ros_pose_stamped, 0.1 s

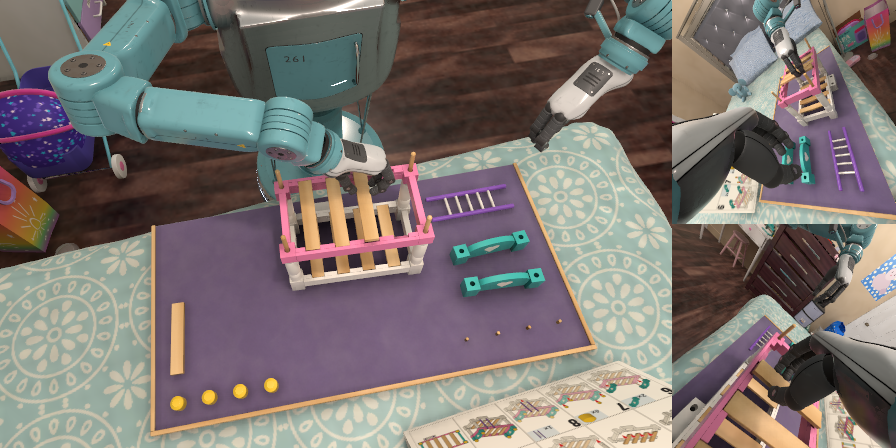R 521 29 206, 2 2 -100, 4 100 2, 20, tips 15 30 124, 24 65 125, 6 65 125. L 513 346 263, 0 0 -100, -50 87 0, 26, tips 16 -27 124, 24 -67 125, 6 -67 126. Base. Camera 916 -65 876, -45 5 -89, 18 98 -3
right_pose: {position: {x: 0.5207, y: 0.0293, z: 0.2062}, orientation: {x: 0.018, y: 1.000, z: 0.012, w: 0.010}}
right_gripper: {position: 0.0195}
right_thumb: {thumb_x: 0.0154, thumb_y: 0.0304, thumb_z: 0.1238}
right_index: {index_x: 0.0240, index_y: 0.0651, index_z: 0.1249}
right_middle: {middle_x: 0.0065, middle_y: 0.0647, middle_z: 0.1252}
left_pose: {position: {x: 0.5133, y: 0.3459, z: 0.2632}, orientation: {x: -0.259, y: 0.966, z: -0.001, w: 0.002}}
left_gripper: {position: 0.0255}
left_thumb: {thumb_x: 0.0155, thumb_y: -0.0265, thumb_z: 0.1244}
left_index: {index_x: 0.0240, index_y: -0.0671, index_z: 0.1254}
left_middle: {middle_x: 0.0065, middle_y: -0.0671, middle_z: 0.1256}
base: {forward: 0.0000, left: 0.0000, turn_left: 0.000}

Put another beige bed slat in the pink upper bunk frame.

right_pose: {position: {x: 0.5207, y: 0.0293, z: 0.2022}, orientation: {x: 0.017, y: 1.000, z: 0.012, w: 0.010}}
right_gripper: {position: 0.0048}
right_thumb: {thumb_x: 0.0165, thumb_y: 0.0406, thumb_z: 0.1212}
right_index: {index_x: 0.0235, index_y: 0.0606, index_z: 0.1239}
right_middle: {middle_x: 0.0062, middle_y: 0.0590, middle_z: 0.1232}
left_pose: {position: {x: 0.5133, y: 0.3461, z: 0.2631}, orientation: {x: -0.259, y: 0.966, z: -0.001, w: 0.002}}
left_gripper: {position: 0.0256}
left_thumb: {thumb_x: 0.0157, thumb_y: -0.0266, thumb_z: 0.1245}
left_index: {index_x: 0.0240, index_y: -0.0670, index_z: 0.1253}
left_middle: {middle_x: 0.0065, middle_y: -0.0674, middle_z: 0.1255}
